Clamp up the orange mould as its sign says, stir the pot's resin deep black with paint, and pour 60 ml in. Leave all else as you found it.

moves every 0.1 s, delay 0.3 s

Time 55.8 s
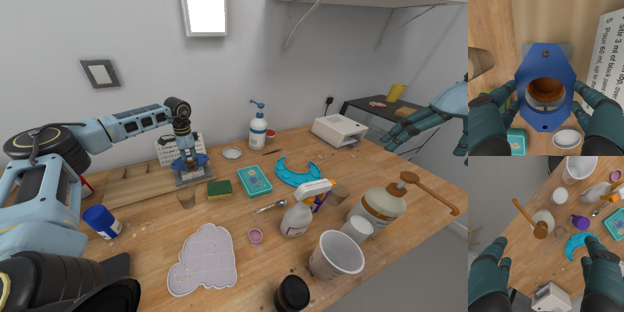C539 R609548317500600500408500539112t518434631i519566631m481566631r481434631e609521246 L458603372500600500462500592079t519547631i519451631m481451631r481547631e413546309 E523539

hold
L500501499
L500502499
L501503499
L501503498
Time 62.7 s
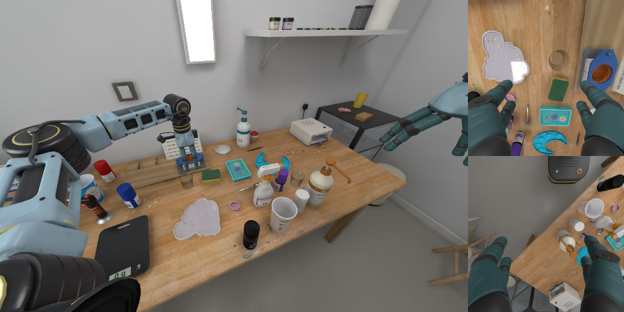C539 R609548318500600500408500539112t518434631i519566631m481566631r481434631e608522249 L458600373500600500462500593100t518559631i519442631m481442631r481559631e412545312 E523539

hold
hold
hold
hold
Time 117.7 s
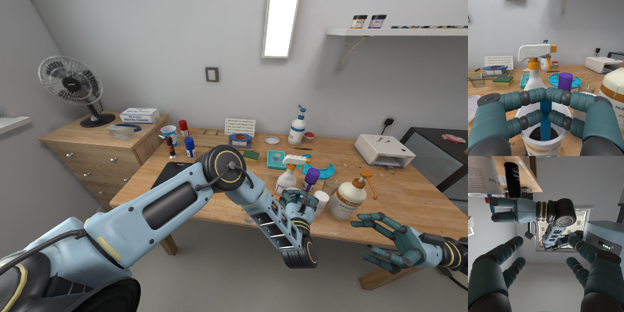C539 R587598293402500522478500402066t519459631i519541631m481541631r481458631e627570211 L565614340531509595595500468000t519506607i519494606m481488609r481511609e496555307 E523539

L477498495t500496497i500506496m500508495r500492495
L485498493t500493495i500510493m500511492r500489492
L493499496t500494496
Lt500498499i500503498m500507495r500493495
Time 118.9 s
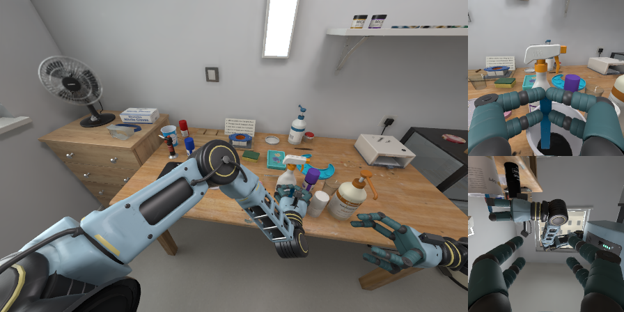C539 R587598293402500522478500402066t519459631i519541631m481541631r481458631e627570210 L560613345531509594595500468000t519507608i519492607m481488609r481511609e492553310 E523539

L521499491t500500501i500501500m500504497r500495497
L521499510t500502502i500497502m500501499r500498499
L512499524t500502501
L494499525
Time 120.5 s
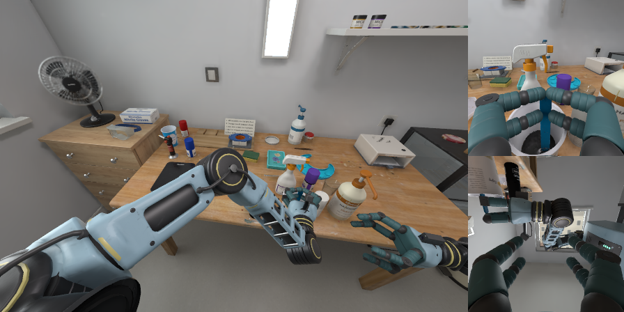C539 R587598293402500522478500402066t519459631i519541631m481541631r481458631e627570211 L567614343531509595595500469000t519507608i519492608m481488609r481511608e496556306 E523539

L494499473t500498499i500503498m500507495r500493495
L511499478t500502501i500498501m500502498r500498498
L522500490i500497501m500502499r500499499
L521500510t500502501i500498501
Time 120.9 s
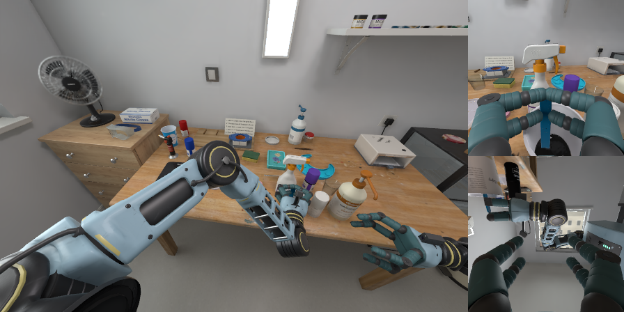C539 R587598293402500522478500402066t519459631i519541631m481541631r481458631e627570210 L560614344532509594595500468000t519505607i519494606m481488609r481511608e492553309 E523539

L512500523
L494499525t500497498i500504497m500506496r500494496
L480499517t500494496i500509494m500510493r500490493
L475499498t500493495i500510493m500511492r500489492
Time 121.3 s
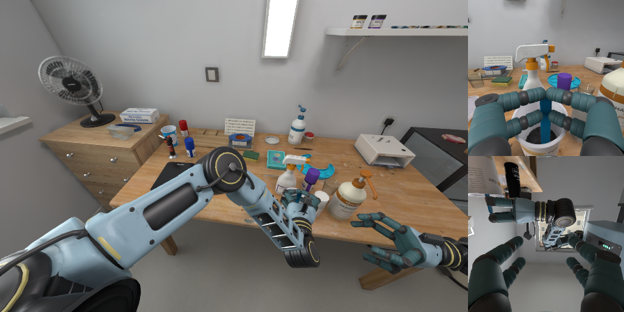C539 R587598293402500522478500402066t519459631i519541631m481541631r481458631e627570211 L566614340531509595595500469000t519507608i519492607m481488609r481511608e496556307 E523539

L479499482t500496497i500506496m500509493r500491493
L495498473t500499500i500501500m500504497r500495497
L510499476t500502501i500497502m500501499r500498499
L521500492t500502501
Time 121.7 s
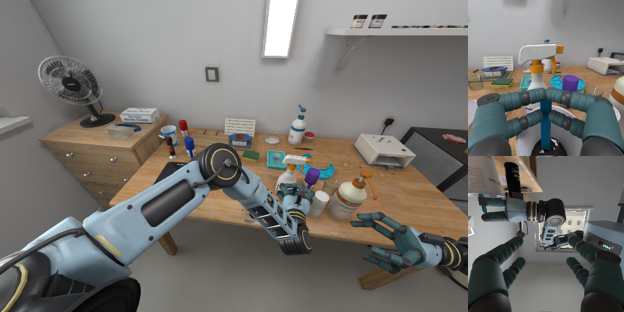C539 R587598293402500522478500402066t519459631i519541631m481541631r481458631e627570210 L562614346532509594595500468000t519505607i519495606m481489609r481511608e493554309 E523539

L522500509
L511499523t500499499i500501499m500504497r500497498
L496499526t500496497i500506496m500508495r500492495
L480498516t500493495i500510493m500511492r500489492
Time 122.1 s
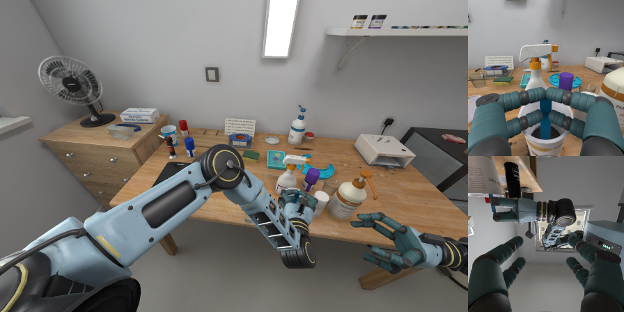C539 R587598293402500522478500402066t519459631i519541631m481541631r481458631e627570211 L563614339531509595595500468000t519507608i519492607m481488609r481511608e495555307 E523539

L473499499t500494496e490489509
L480499481t500498499i500503498m500507495r500493496
L494499472t500501501i500498501m500502498r500498499
L511499477t500502502i500497502m500502499r500499499
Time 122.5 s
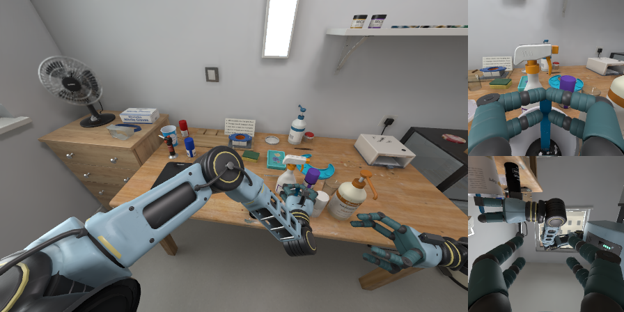C539 R587598293402500522478500402066t519459631i519541631m481541631r481458631e627570210 L564614347531509595595500469000t519506606i519494606m481488609r481511608e494555308 E523539

L522499490t500502501i500498501
L521500510
L512500524t500497498i500504497m500506496r500494496
L494499525t500494496i500509494m500510493r500490493
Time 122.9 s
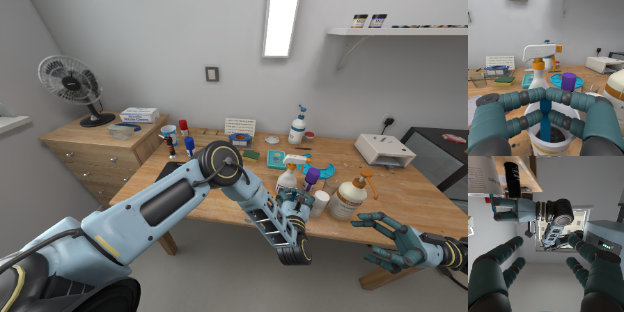C539 R587597293402500522478500402066t519459631i519541631m481541631r481458631e627570210 L561613340532509594595500468000t519507608i519493607m481488609r481511609e494553308 E523539

L480499517t500493495i500510493m500511492r500489492
L474499498t500496497i500506495m500509493r500491493
L479499482t500499500i500501500m500505497r500495497
L495499475t500502501i500497501m500501499r500498499
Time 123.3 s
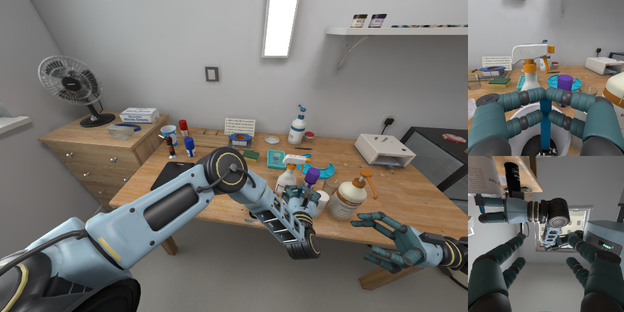C539 R587597293402500522478500402066t519459631i519541631m481541631r481458631e627570210 L566613345531509595595500469000t519506607i519494606m481488609r481511608e495555307 E523539

L509499477
L512500485
L507500492t500499499i500501499m500504498r500497498
Lt500496497i500506496m500508495r500493495
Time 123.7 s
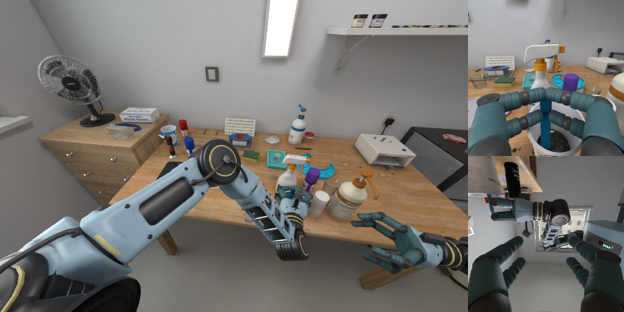C539 R587597293402500522478500402066t519459631i519541631m481541631r481458631e627569210 L560613342532509594595500468000t519506608i519493607m481488609r481511609e493553309 E523539

Lt500493495i500510493m500511492r500489492
Lt500494496i500509494
Lt500498499i500504498m500507495r500493495
Lt500502502i500498502m500502499r500498499
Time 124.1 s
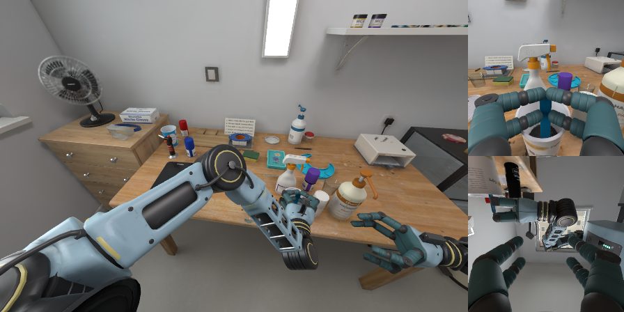C539 R587597293402500522478500402066t519459631i519541631m481541631r481458631e627570210 L563613339531509595595500468000t519506607i519493606m481488609r481511608e495554307 E523539

Li500497502r500499499
Lt500502501
R498497499 L499497501t500500499i500500499m500503498r500497498
R498493499 L499494502t500496497i500506496m500507495r500493495
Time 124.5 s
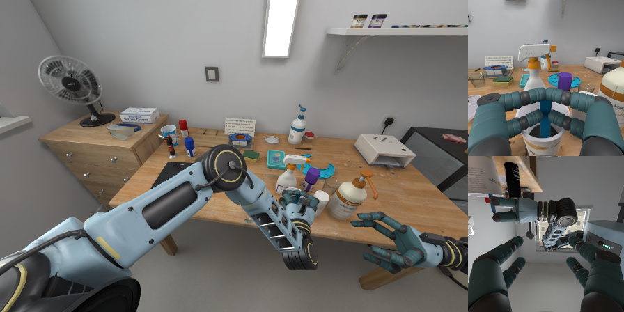C539 R587597293402500522478500402066t519459631i519541631m481541631r481458631e627570210 L563613338531509595595500468000t519506607i519494607m481488609r481511608e495554307 E523539

R499486499 L499488505t500493495i500510493m500511492r500489492
R499478499 L499481508
R499472500 L499473510t500498499i500504498m500508495r500493495
R499468500 L498464510t500501501i500499501m500503498r500498498
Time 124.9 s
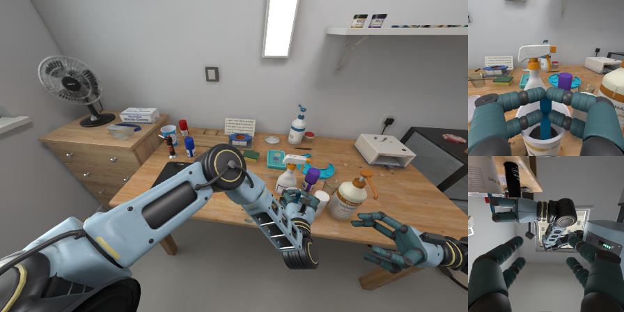C539 R587596293402500522478499402066t519459631i519541631m481541631r481458631e627569210 L563612339531509595595500468000t519507607i519493607m481488609r481511608e495554307 E523539

R498467500 L498457507t500502501i500497501m500502498r500499499
R499466499 L499452503m500502499
R499466499 L499449501
R499467499 L499447500t500498499i500504498m500505497r500495497
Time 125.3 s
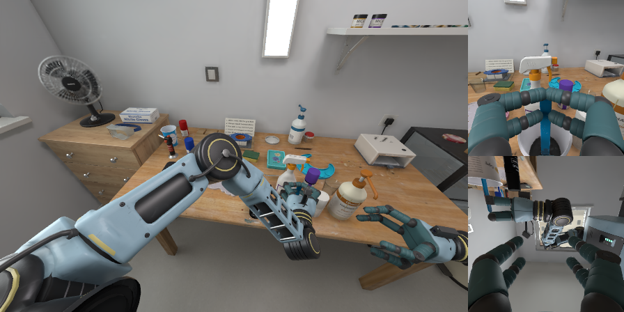C539 R587588293402500522478500402066t519459631i519541631m481541631r481458631e628566208 L563604342531509594595500468000t519506607i519494607m481488609r481511608e493548309 E523539

R499467499 L499446500t500494496i500509494m500509493r500490493
R498467499e501490498 L499445499t500493495i500510493m500511492r500489492
R498470499e501491499 L499448499t500495497i500507495m500510493r500490493
R498476500e501492501 L498458499t500499500i500501500m500505497r500495497
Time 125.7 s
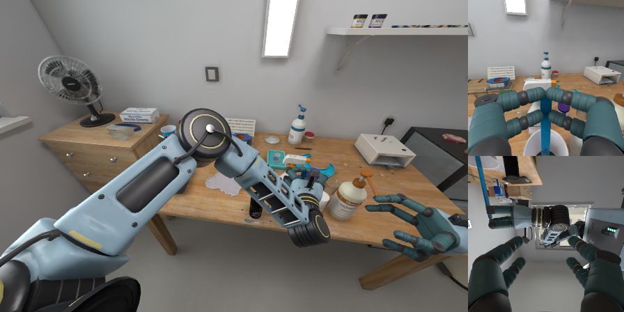C539 R587577293402500522478500402066t519459631i519541631m481541631r481458631e628563206 L563588343532509594595500468000t519507608i519492607m481489609r481511608e488536310 E523539

R499485500 L498471500t500502501i500498502m500501499r500498499
R499491500 L499485500i500497501
hold
Lt500499499i500501499m500503498r500497498
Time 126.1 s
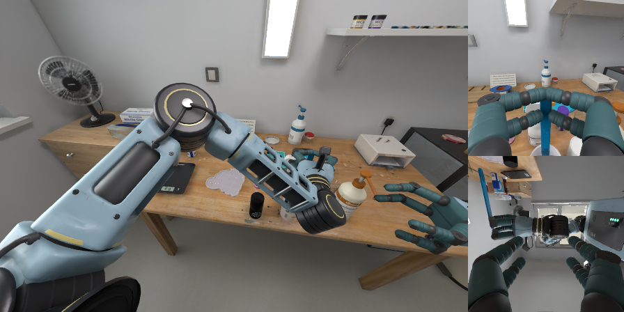C539 R587567293402500522478500402066t519459631i519541631m481541631r481458631e629560205 L563571343532509594595500468000t519506607i519494606m481489609r481511608e483527310 E523539

Lt500496497i500506496m500508495r500493495
Lt500493495i500510493m500511491r500489492
Lt500494496
Lt500498499i500504498m500508495r500493495
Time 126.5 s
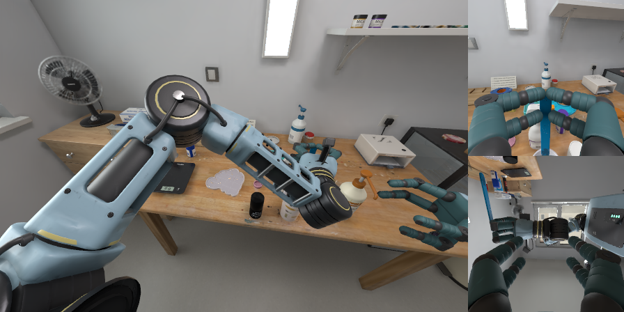C539 R587565293402500522478500402066t519459631i519541631m481541631r481458631e629560205 L564567343531509594595500468000t519507608i519492607m481488609r481511608e481525309 E523539

R498500499 Lt500501501i500499501m500503498r500498498
Lt500502501i500497501m500502498r500499499
Lt500502501m500502499
Li500499500
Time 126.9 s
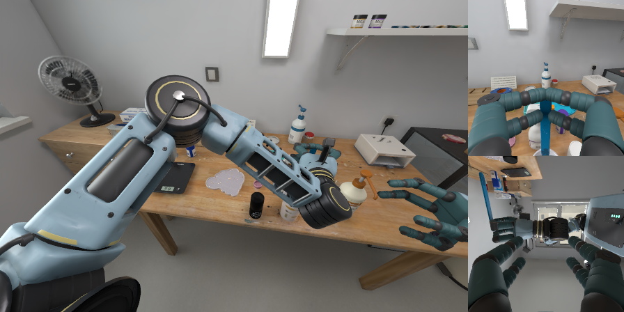C539 R587565293402500522478500402066t519459631i519541631m481541631r481458631e629560205 L564567343531509595595500468000t519505607i519494606m481488609r481511608e481525309 E523539

R498499500 Lt500498499i500504498m500505497r500495497
Lt500494496i500509494m500509493r500491493
Lt500493495i500510493m500511492r500489492
Lt500495496i500507495m500510493r500490493 B500501509
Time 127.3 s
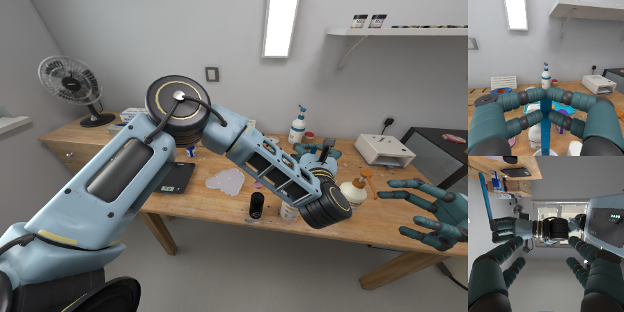C539 R587565293402500522478500402066t519459631i519541631m481541631r481458631e629560205 L564567343531509595595500468000t519508608i519492607m481488609r481511608e481525309 E523539

Lt500499500i500501500m500505497r500495497 B500502525
L497499500t500502501i500497502m500501499r500498499 B500502544
B500502556
B500503561
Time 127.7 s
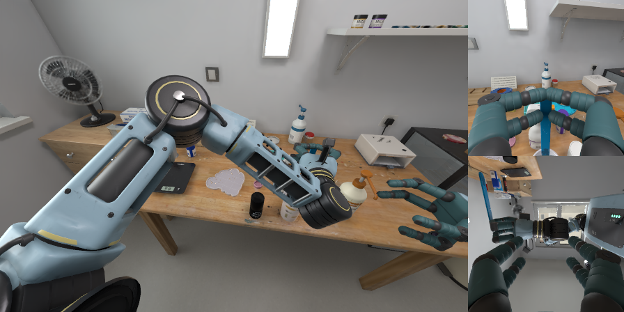C539 R587565293402500522478500402066t519459631i519541631m481541631r481458631e628560205 L563567343531509595595500468000t519505607i519495606m481489609r481511608e481525309 E523539

Lt500499499i500501499m500503498r500497498 B500503558
Lt500496497i500506496m500508495r500493495 B500503548
Lt500493495i500510492m500511491r500489492 B500502532
Li500509494 B500501514
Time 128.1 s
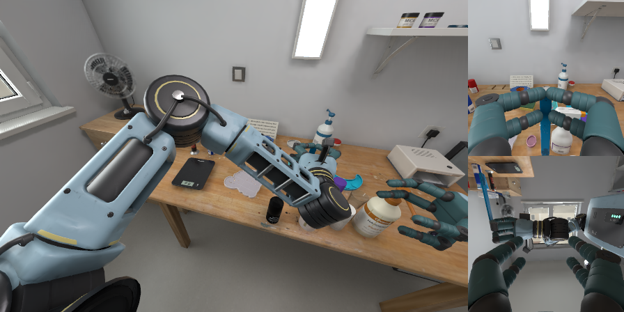C539 R587565293402500522478499402066t519459631i519541631m481541631r481458631e629560205 L563567343531509595595500468000t519507608i519492608m481488609r481511608e481525309 E523539

Lt500498499i500503498m500507495r500494496
Lt500502502i500498502m500502499r500499500
Lt500502501i500497501r500499499
Li500498501
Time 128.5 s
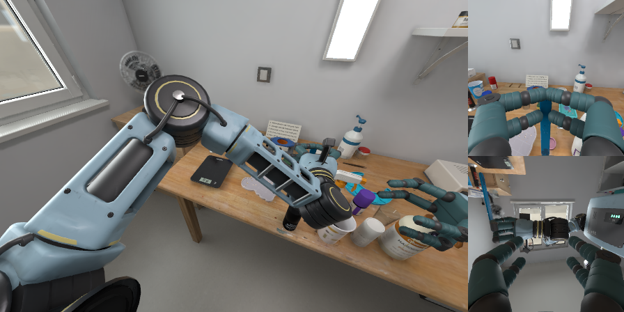C539 R587565293402500522478500402066t519459631i519541631m481541631r481458631e629560205 L564567343532509594595500468000t519505607i519495606m481488609r481511608e482525309 E523539

hold
Lt500497498i500505497m500506496r500494496
Lt500494496i500509494m500510493r500490493
Lt500493496i500510493m500511492r500489492
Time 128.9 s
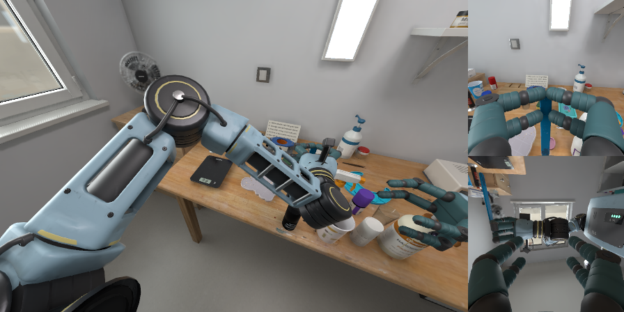C539 R587565293402500522478500402066t519459631i519541631m481541631r481458631e629560205 L563567343531509595595500468000t519507608i519492607m481488609r481511609e481525309 E523539

Lt500496498i500506496m500509494r500491494
Lt500500501i500500499m500504497r500496497
Lt500502501i500497501m500501499r500498499
hold
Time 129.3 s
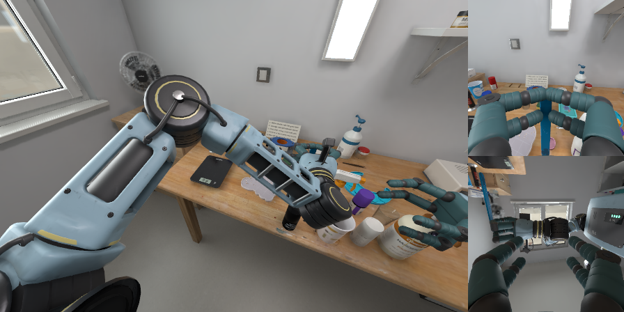C539 R587565293402500522478500402066t519459631i519541631m481541631r481458631e629560205 L563567343531509595595500468000t519505607i519494606m481489609r481511608e481525309 E523539

L494501501499498498500
L487505503498494495500t500499499i500502499m500504497r500496498
L474511507496488489500t500496496i500507495m500508494r500492494e500504502
L460517511495481484500t500493495i500510493m500511492r500489492e499503502
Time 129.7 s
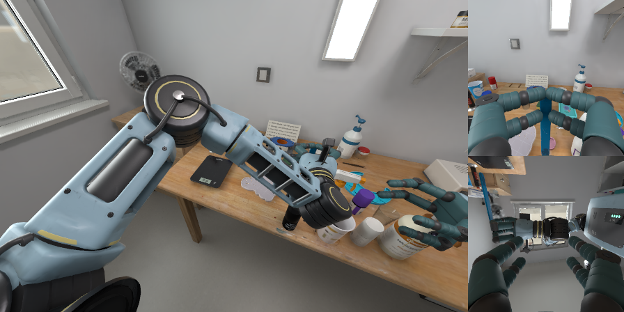C539 R587565293402500522478500402066t519459631i519541631m481541631r481458631e629560205 L563567343531509595595500468000t519507608i519492607m481488609r481511608e481525309 E523539

L450521514493476480500t500494496e498501502
L445523516492473478500t500498500i500503499m500507496r500494496e495505505
L443524516492472477500t500502502i500498502m500502499r500499499e492504506
L442524517492472476500t500502501i500497501e486509510
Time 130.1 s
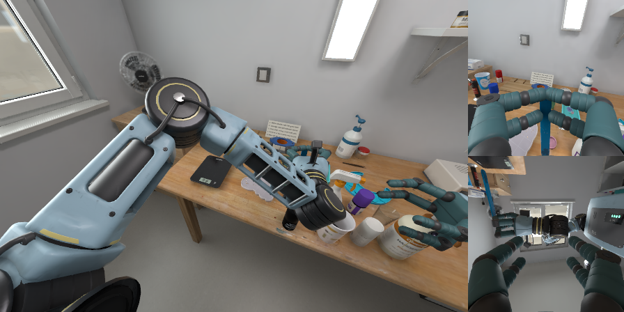C539 R587565293402500522478500402066t519459631i519541631m481541631r481458631e629560205 L556570345521510597597489480000t519506606i519494606m481488609r481511608e481526310 E523539

L442524517491472476500
L442524517491472476500i500499500
L442523517491471477500t500497498i500505497m500506496r500494496
L442524517491471477500t500494496i500509494m500510492r500490493
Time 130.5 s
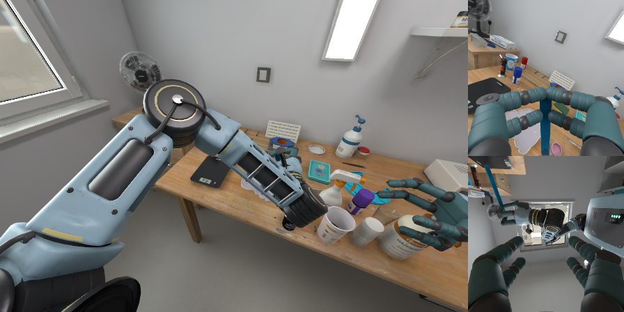C539 R587565293402500522478500402066t519459631i519541631m481541631r481458631e629560205 L537578351494517598592463512000t519507608i519493607m481488609r481511608e478527312 E523539

L442524518491472477500t500494495i500510493m500511491r500489492
L442524518492472477500t500496497i500506496m500509493r500491494
L442523518492472477500t500500501i500501500m500504497r500496497
L442523517492472477500t500502501i500497501m500502498r500499499
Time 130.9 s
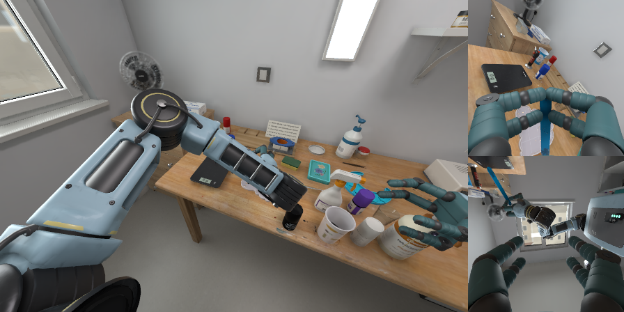C539 R587565293402500522478500402066t519459631i519541631m481541631r481458631e629560205 L517587357470532590569443544000t519506607i519494606m481488609r481511608e467533318 E523539

L442523518492473477500t500502501i500497501
L442523518492473477500e450511497
L442523518491473477500t500499499i500502499m500504498r500496498
L442523517491473476500t500495497i500507496m500508495r500492495
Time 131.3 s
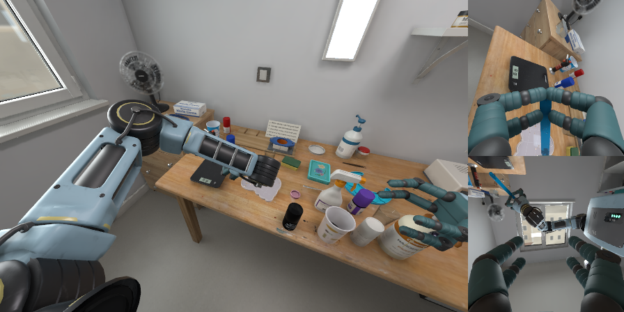C539 R587565293402500522478500402066t519459631i519541631m481541631r481458631e629560205 L497596363454551573532434567000t519506608i519493607m481488609r481511608e451539321 E523539

L442523517492473476500t500493495i500510493m500511492r500489492
L441523518492473477500
L441523518492473477500t500498499i500503498m500506496r500493496
L441524518492473477500t500502501i500498501m500501499r500498499
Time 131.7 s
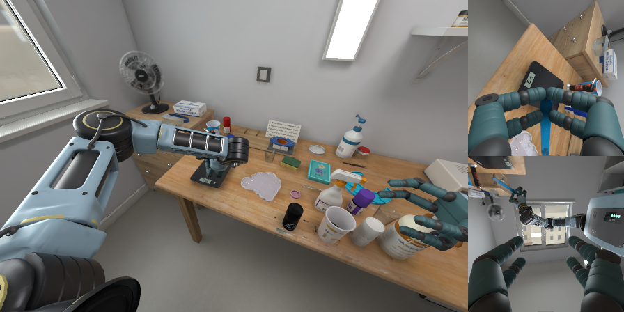C539 R587565293402500522478500402066t519459631i519541631m481541631r481458631e629560205 L477604368451571551490438578000t519506607i519493607m481489609r481511609e434543319 E523539

L441524517492473477500i500497501
L440523518492473477500t500502501i500498501
L440523517492473477500
L440523517493474477500t500497498i500505497m500506496r500494496
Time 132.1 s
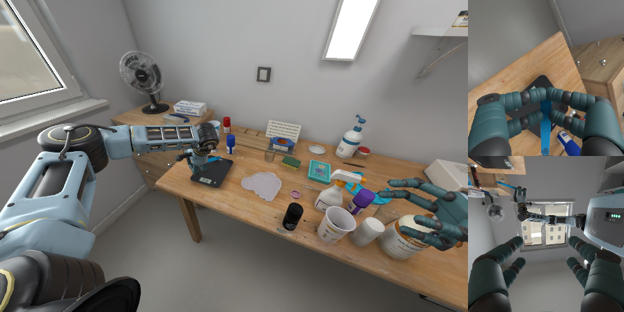C539 R587564293402500522478500402066t519459631i519541631m481541631r481458631e629560205 L457613374461588528450454573000t519506607i519494607m481488609r481511609e419548314 E523539

L444527516493475478500t500494496i500509494m500510493r500490493
L449532514494478481500t500493495i500510493m500511492r500489492
L463538510496483486500t500496498i500505497m500509494r500491494
L479543506498490492500t500500501i500500501m500504497r500496497
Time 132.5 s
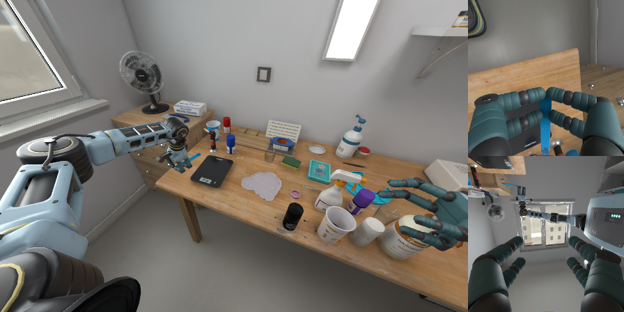C539 R587564293402500522478500402066t519459631i519541631m481541631r481458631e629560205 L437622380481598508419480555000t519507608i519492607m481488609r481511609e412552309 E523539

L492546502t500502501i500497502m500502499r500499499
L499548499
L501543498
L502534498t500499498i500502498m500504497r500496497
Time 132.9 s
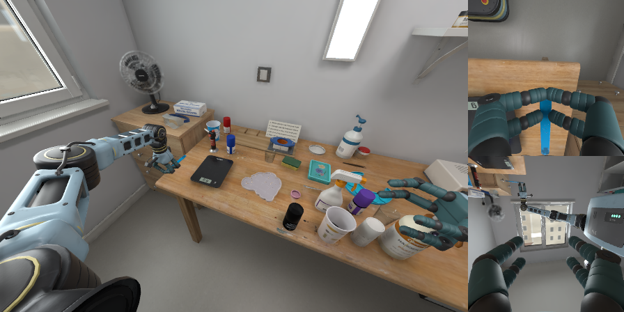C539 R587564293402500522478500402066t519459631i519541631m481541631r481458631e630560205 L424635384500600500407500536000t519506607i519494607m481488609r481511609e414559311 E523539

L501522499t500495497i500507495m500508494r500492494
L501513499t500493496i500510493m500511492r500489492
L500506499
Lt500499499i500503498m500506496r500493495
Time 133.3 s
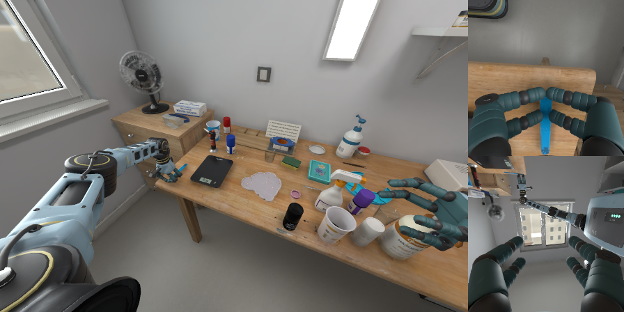C539 R587564293402500522478500402066t519459631i519541631m481541631r481458631e629560205 L423650384500600499406501535000t519507608i519492608m481488609r481511609e420566313 E523539

Lt500502501i500498501m500501499r500498499
L500502499t500502501i500497501
Lt500502501
Lt500501500i500499500
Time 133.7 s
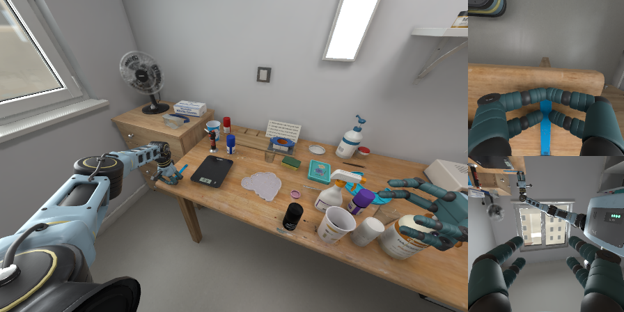C539 R587564293402500522478500402066t519459631i519541631m481541631r481458631e629560205 L423653385500600500406500535000t519505607i519494606m481488609r481511609e422568314 E523539

Rt500499500i500501500m500501500 Lt500497498i500504497m500506497r500495497
Rt500487500i500513500m500513500r500488500 Lt500498499i500503498m500504498r500496498
Rt500481500i500519500m500519500r500481500 Lt500506501i500495501m500499500r500502500
Rr500483500 Lt500514502i500487503m500493501r500508501
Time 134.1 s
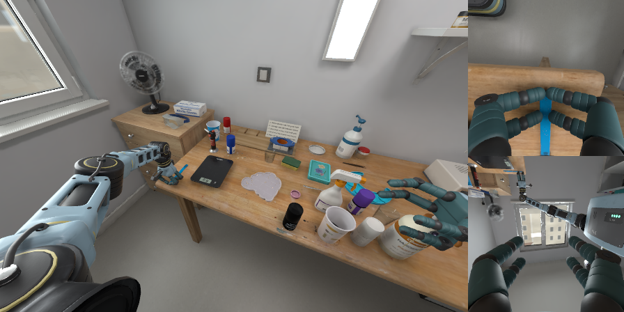C539 R587565293402500522478500402066t519459631i519541631m481541631r481458631e629560205 L423653385500600500406500535000t519508608i519492607m481488608r481511608e422568314 E523539

Lt500515501i500485502m500491501r500510501
Rr500496500 Lt500510501m500490502r500511502
Ri500502500 Lt500506501i500493501m500494501r500507501
Lt500503501m500496501
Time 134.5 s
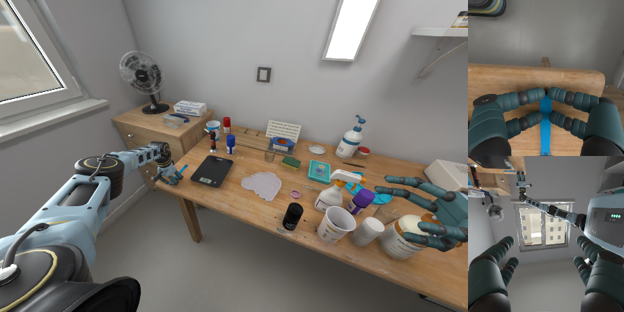C539 R587565293402500522478500402097t519442631i519556631m481556631r481444631e629560205 L423653385500600500406500535007t519512608i519489608m481487608r481512607e422568314 E523539

Li500499501m500497501r500503501
R495497500500499503500 L500495498t500501501i500500501
R487494501500497507500 L500487498t500499499i500503499m500502499r500498499
R474487502500494515500 L499473499t500496498i500506497m500507497r500493497
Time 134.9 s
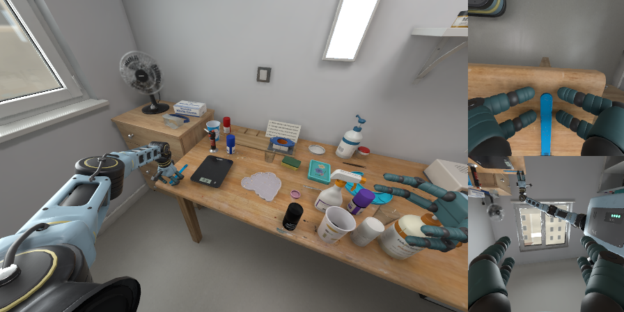C539 R587564293402500522478500402104t519440631i519560631m481560631r481440631e629560205 L423653385500600500406500535027t519522609i519478609m481479609r481522609e422568314 E523539

R461479503501491523500 L500458499t500493496i500510494m500511494r500489494
R453472504500490531500 L500454499t500500501i500499501m500499501r500500501
R452468504499489536500 L500461498
R457467504497491539500 L500475498
